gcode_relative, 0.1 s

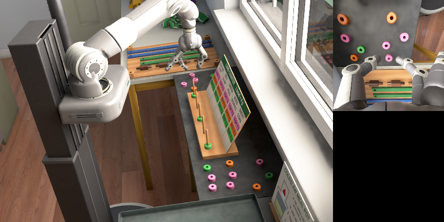R 367 607 79, 0 -2 -100, -99 -12 0, 40, tips 0 -33 176, 30 125 157, 0 31 178, -30 119 162. Camera 531 -1227 1083, -14 81 -56, 99 10 -11

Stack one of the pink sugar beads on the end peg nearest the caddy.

G91 G1 X-0.8 Y6.2 Z-5.9 A0.5 B0.0 C0.3 S40.1
